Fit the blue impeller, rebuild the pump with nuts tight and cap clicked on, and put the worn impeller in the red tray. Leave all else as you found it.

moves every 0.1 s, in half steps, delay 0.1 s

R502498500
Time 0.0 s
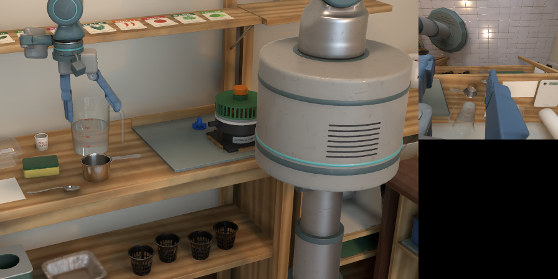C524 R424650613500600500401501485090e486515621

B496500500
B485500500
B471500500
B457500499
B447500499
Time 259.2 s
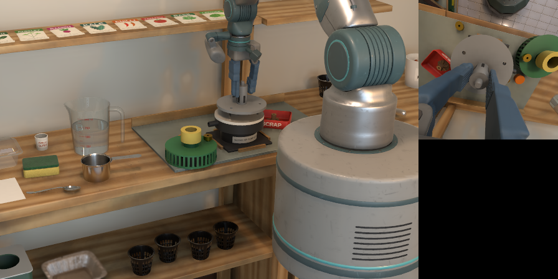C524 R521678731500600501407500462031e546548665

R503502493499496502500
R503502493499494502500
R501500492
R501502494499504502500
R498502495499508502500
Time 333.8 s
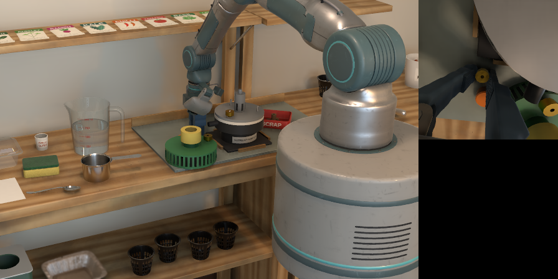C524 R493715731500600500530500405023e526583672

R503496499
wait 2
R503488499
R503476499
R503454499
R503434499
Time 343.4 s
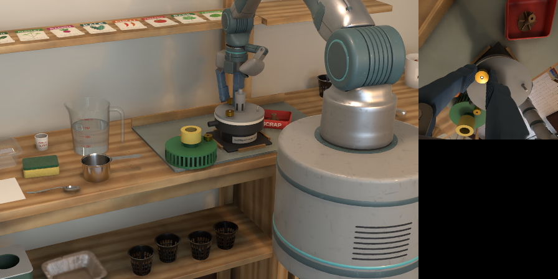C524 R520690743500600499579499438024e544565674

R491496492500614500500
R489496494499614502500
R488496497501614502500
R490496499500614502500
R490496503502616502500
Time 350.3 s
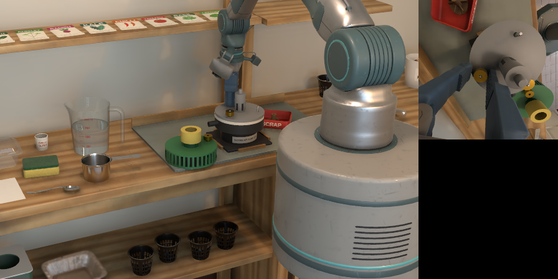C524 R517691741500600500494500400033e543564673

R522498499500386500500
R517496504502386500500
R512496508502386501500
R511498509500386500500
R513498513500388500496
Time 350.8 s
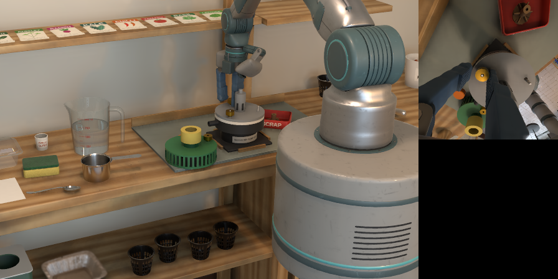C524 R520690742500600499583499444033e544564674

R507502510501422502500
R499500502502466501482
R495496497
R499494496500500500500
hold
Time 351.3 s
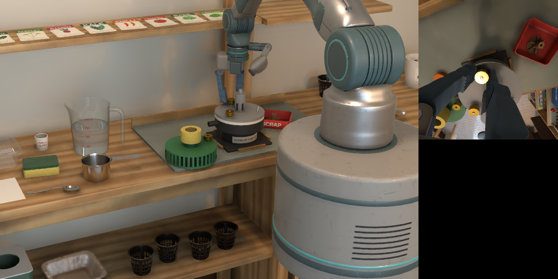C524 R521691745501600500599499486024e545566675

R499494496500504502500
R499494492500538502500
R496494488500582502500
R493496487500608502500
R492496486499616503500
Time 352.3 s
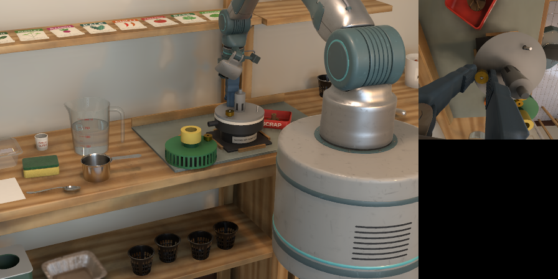C524 R518691742501600500500500400024e543565673

R490496503502616500500
R493496504502614499500
R494496506503614501500
R495496507503614500500
R498496509502612501510
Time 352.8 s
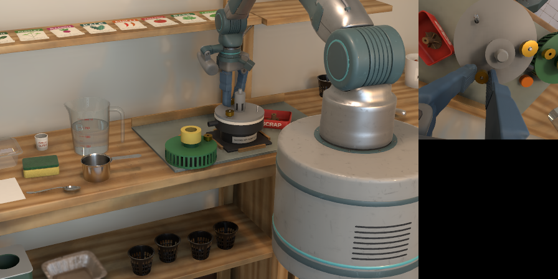C524 R515691743500600499419500441024e542566674

R500496504500578500509
hold
R504496498502506500500
R504496498502498500500
R502496494500462500500
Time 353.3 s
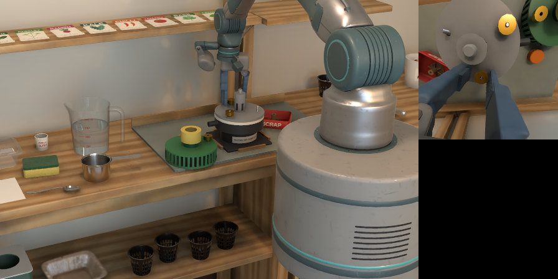C524 R514691744500600500400500493033e542567674

R501496488500418500500
R505496485500392500500
R507496486502386501500
R512498489500384500500
R514498491500386500500
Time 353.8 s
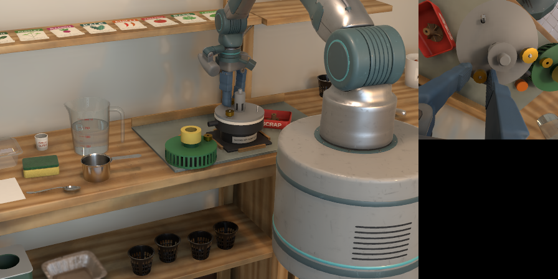C524 R515691742500600500436500423033e542565673

R516498495500386500500
R517496495500386500500
R518496499502386500500
R524498499500386500500
R521496505500384500500
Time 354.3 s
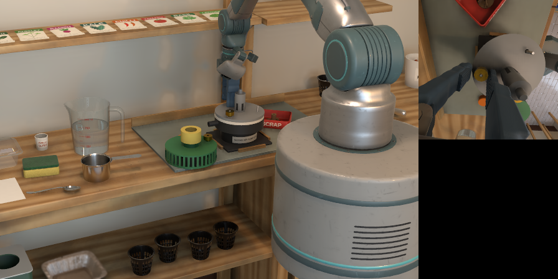C524 R518691741500600500534500406033e543564673

R512498508500384500500
R511500509500386500500
R513500510501388502495
R506502508501422502500
R497500503502466501482
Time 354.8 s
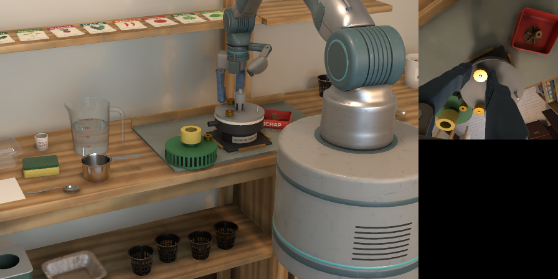C524 R521691744500600499598499479029e545565674

hold
hold
hold
R503494496500504500500
R501494494500538502500
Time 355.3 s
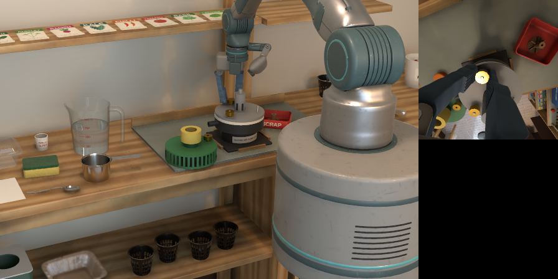C524 R520691744500600500599499486023e545566675

R498494488500584502500
R497494486499610502500
R494494487499616503500
R492496489500616503500
R491496492500616500500
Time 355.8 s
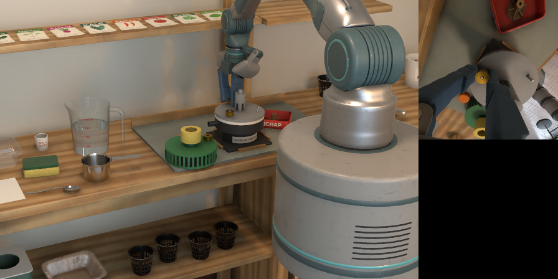C524 R519691743500600500559500419023e544565674

R490496494500616500500
R489496496499616502500
R490496497500616502500
R490496499500614502500
R492496502501614502500
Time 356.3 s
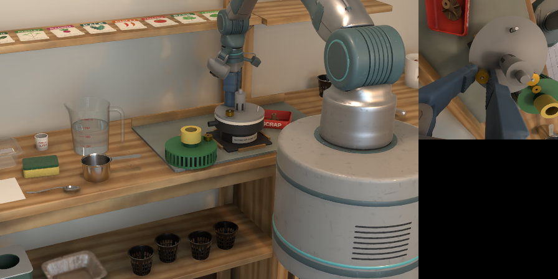C524 R516691742500600500459500409023e543565673

R493496504501614502500
R494496505501616501500
R496496505499612502500
R499496502499578502500
R500496498
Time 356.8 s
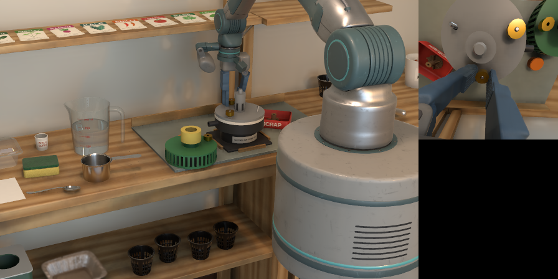C524 R515691745500600500401500486023e542567674

hold
R500496496502502500500
hold
R500496496500500500500
hold
hold
R502498498
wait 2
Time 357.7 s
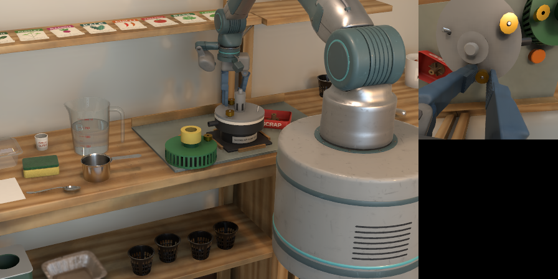C524 R515691745500600500400500493023e542568674

hold
R502498498500500500510
hold
hold
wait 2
R500496494500470500500
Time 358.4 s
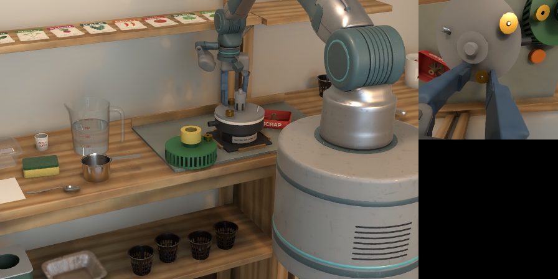C524 R515691745500600500400500493033e542568674

R499496486500426500500
R501496482502396500500
R506496483502388501500
R512496488500386500500
R515496492500386500500
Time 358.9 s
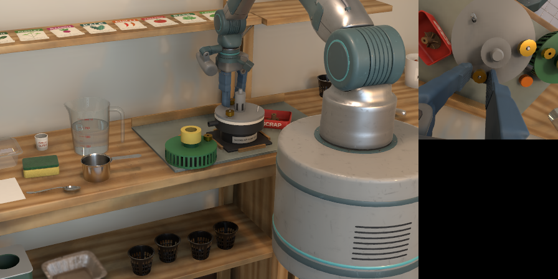C524 R515691742500600501426500433033e542565673

R517498493500386500500
R517496495500386500500
R516496499500386500500
R522500502500384500500
R524500503500384500500
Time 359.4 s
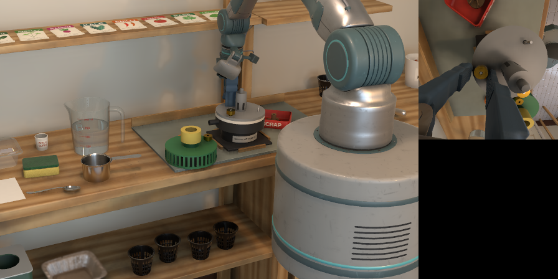C524 R517691741500600500520500402033e543564673

R516496507502386501500
R509498509500386500500
R512498508500386500496
R508500509502412503500
R502498506501456504483
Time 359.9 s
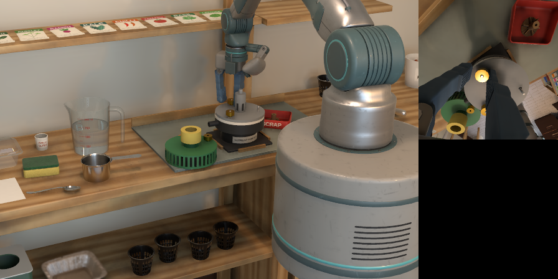C524 R521691743501600499595498467033e545566674

R496496499
hold
hold
hold
R499496494502530502500
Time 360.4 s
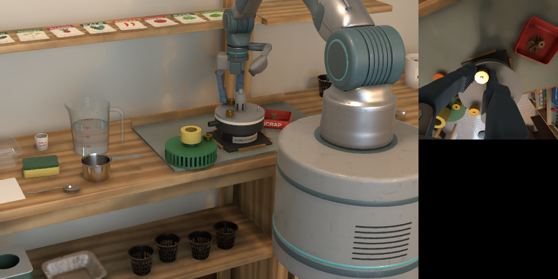C524 R521691744500600499599499486024e545566675

R497496490500574502500
R493496487500604502500
R491496488499614503500
R491496489499616503500
R492496492500616500500
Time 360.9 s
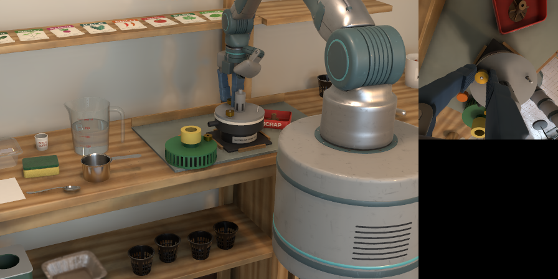C524 R519691742500600499562499422024e544565674

R490496494500614500500
R489496496499614502500
R490496499500614502500
R490498503502616502500
R491498505502614501500
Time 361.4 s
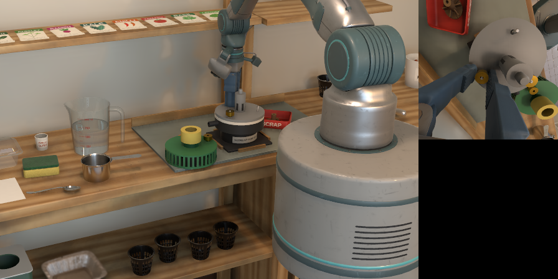C524 R517691742500600499463499407024e543565674

R492498506503614501500
R494498508500614500500
R498498509500614500510
R499498506502586501509
R501498502502540501500
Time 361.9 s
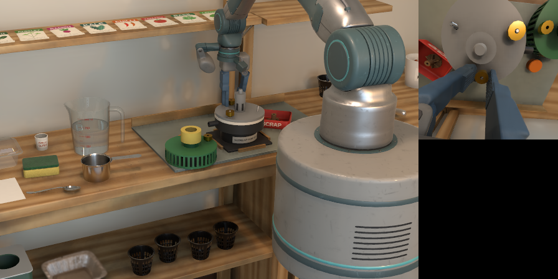C524 R514691744500600500401500483032e542567674

hold
hold
R502498494500472500500
R501498490500430500500
R502498486502400500500
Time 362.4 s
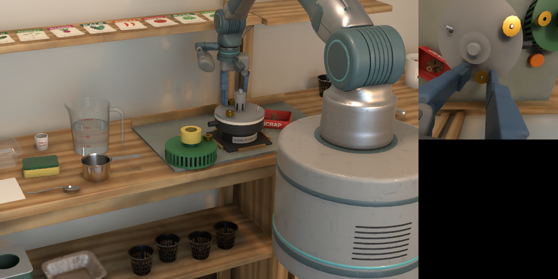C524 R514691744500600500402500479033e542568674

R507498485502390501500
R512498486500390500500
R515498489498390499500
R517498492499390498500
R517498494500390500500
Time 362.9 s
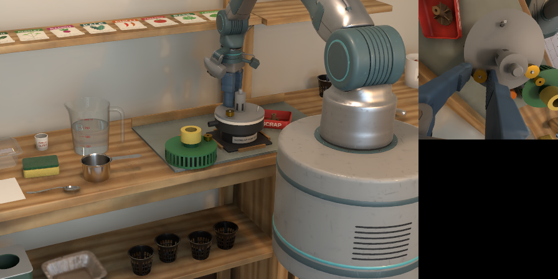C524 R516691741500600500465500406033e542565673

R518498499500390500500
R522498501500390500500
R524500501500390500500
R517498506502390501500
R509498508501390498500
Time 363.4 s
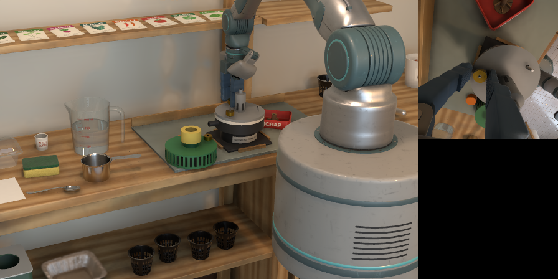C524 R520691742500600500560500420033e544564674

R512498508500390500500
R513498510501388502500
R508500512502388504496
R500498510502418501500
R494498502500460502482
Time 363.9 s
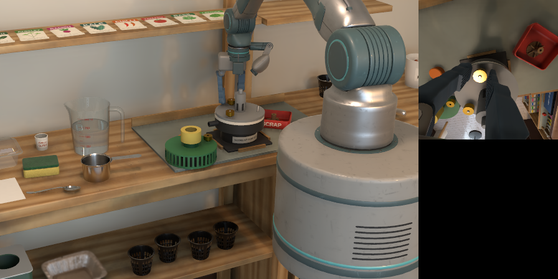C524 R522691745501600499600499505030e545566675

hold
hold
hold
hold
R501498494500528500500
R499498490500570500500
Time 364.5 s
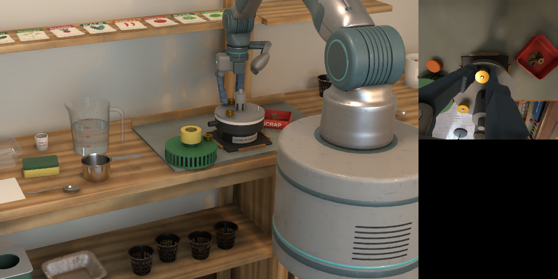C524 R521691745500600499599500514023e545567675

R499498488500600502500
R497498488500608502500
R495498489500608500500
R495498491499608503500
R493498491501610502500
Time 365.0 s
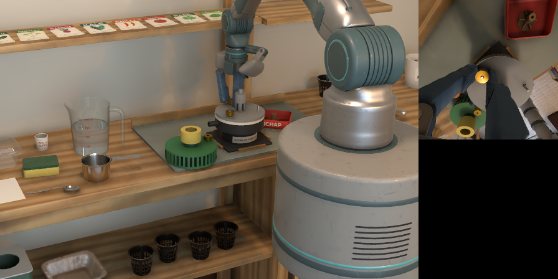C524 R520691743501600499578499438023e544566674

R491498492502608501500
R491498495500608500500
R491498495499608502500
R494498497500580502500
R498498496500538502500
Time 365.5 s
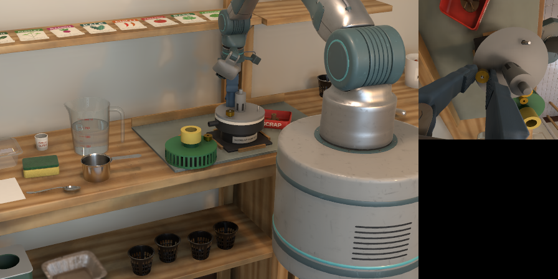C524 R517691742500600500490500400023e543565674

hold
hold
R501498496500504500500
R501498496500520500500
R499498496501536502500
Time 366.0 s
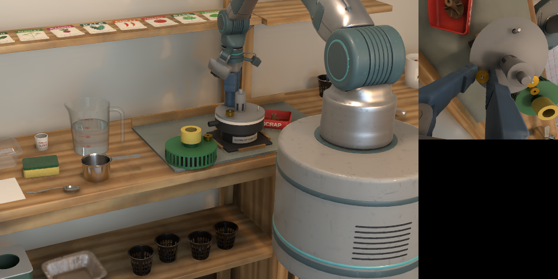C524 R517691742500600500473500404023e543565673

R497498497501544502500
R498498496500544500500
R500498496500530500500
hold
R501498494
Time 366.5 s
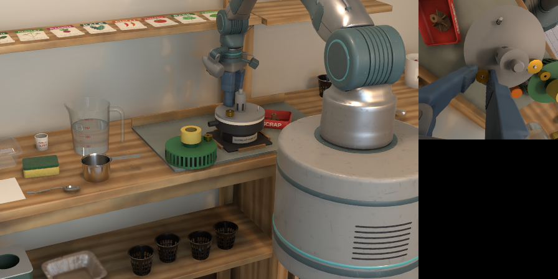C524 R516691743500600500444500417023e542565673

hold
R501498494500506500500
R501498497500528500500
R497498500500550500500
R499498498500542500500
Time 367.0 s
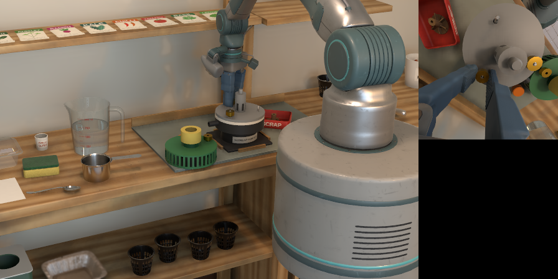C524 R516691743500600500437500422023e542566673

hold
hold
hold
R501498496500502500510
hold
hold
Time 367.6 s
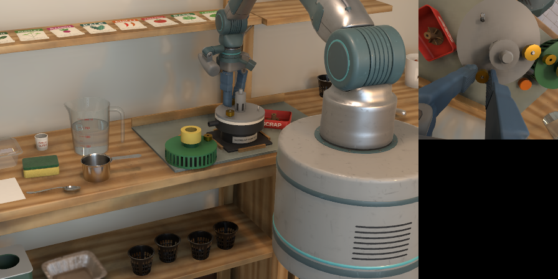C524 R515691743500600500424500435023e542566674

hold
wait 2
R500498497
R497498495
R495492493
R497486495
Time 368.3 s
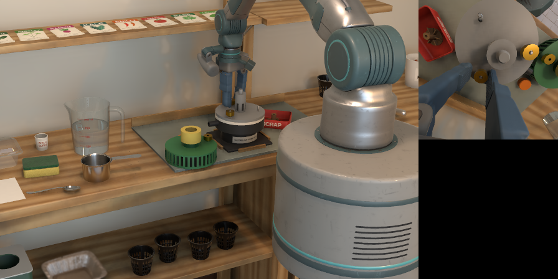C524 R515691742500600500424500435033e542566673

R500470497
R501452498
R501450493500496503500
R497464485499486502500
R492484467500468500500
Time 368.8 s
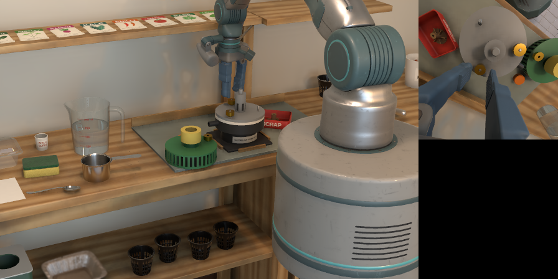C524 R514683741499600500425500433033e542560671

R484498447501446499500
R479506427500430500500
R474508417500420500500
R474508414500416500500
R476510413500414500500
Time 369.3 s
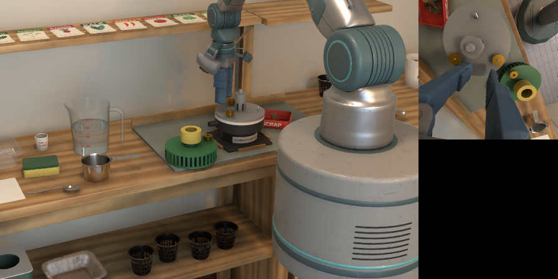C524 R509683725500600500474500404033e539552665

R476510415500418500500
R476508423500424500500
R482510437498438500500
R489516458498458499500
R494532476498478499500
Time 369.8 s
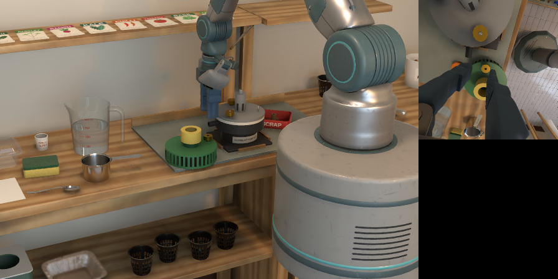C524 R502687706500600500539500408033e533546657

R499550488
R502550496500498500500
R504536497
R503516499
R503504499
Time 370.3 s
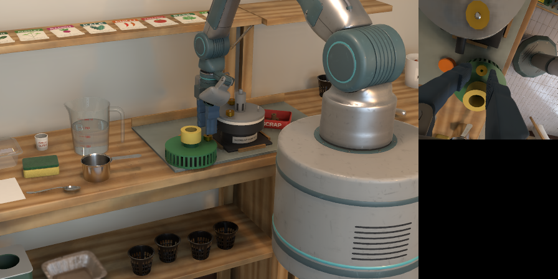C524 R502698704500600500545500411033e529553660

hold
hold
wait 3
R502506496
R505516496
R505524496
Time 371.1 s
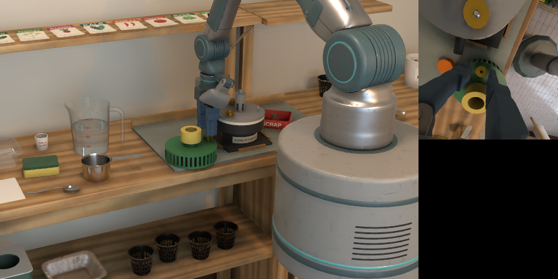C524 R502699704500600500545500411033e529554660

R504524497
R501518498
R501512498
R502502501
R501498503
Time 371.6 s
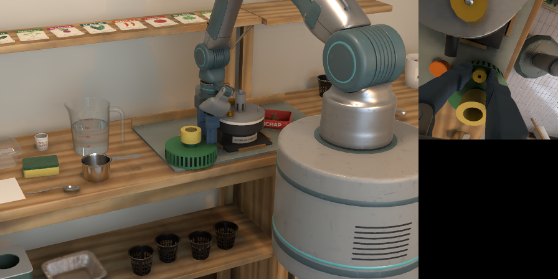C524 R502705704500600500545500411033e528558662

hold
hold
R500498500
R500498500502500501485
hold
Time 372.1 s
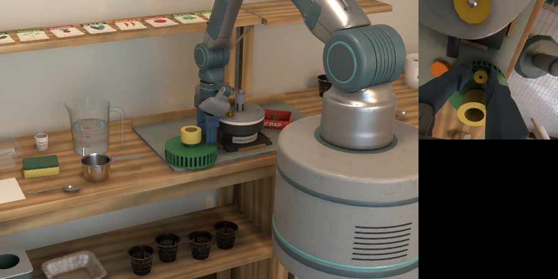C524 R501705704500600500545500411033e528559662

hold
hold
hold
R504498497499500502495
hold
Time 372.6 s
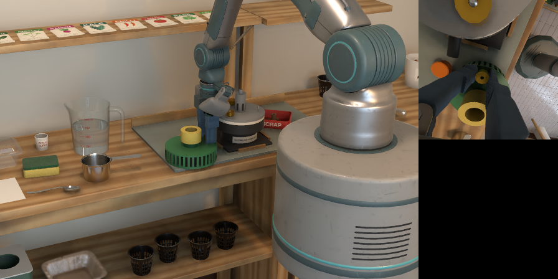C524 R501705705500600500545500411023e528559662

R503498499500500500500
hold
hold
hold
R501492498
R501484498
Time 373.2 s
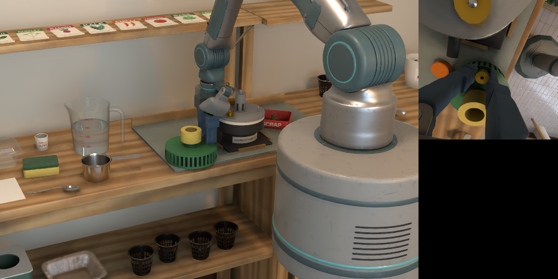C524 R502705704500600500545500411023e528559662

R503470499
R504458497
R510456498
R518462500
R534460504500502500500
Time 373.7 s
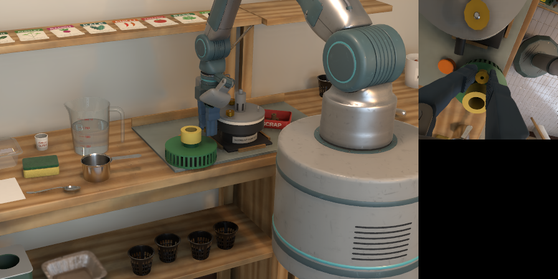C524 R502697704500600500545500411023e530553660

R547454504500504500500
R558446505500504500500
R565444508498504499500
R567442517498504499500
R568444530500504500500
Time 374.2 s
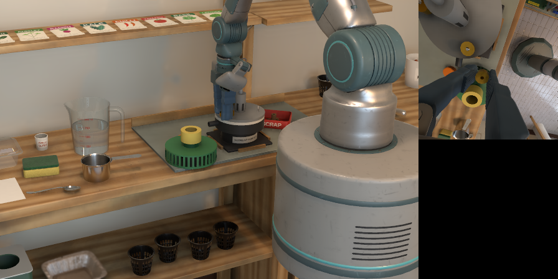C524 R514686706499600500542500409023e539543658

R567450547501504498500
R563458564
R557468574500502500500
R548476570500502500500
R535490550
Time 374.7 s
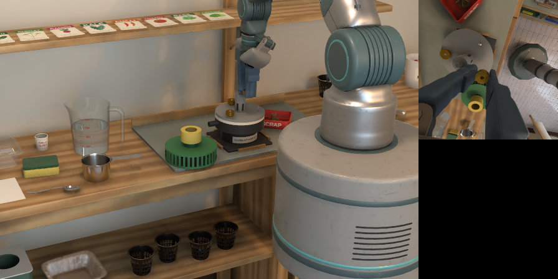C524 R529675718499600500540500408023e551539660

R521506531
R510534513
R503554503
R501548498
R501528498
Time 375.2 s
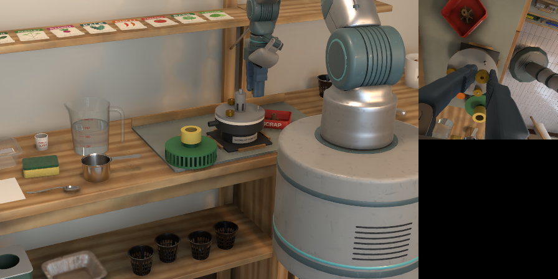C524 R536680728500600499539500408023e554545666

R502510496
hold
hold
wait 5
R503498499
R508500501
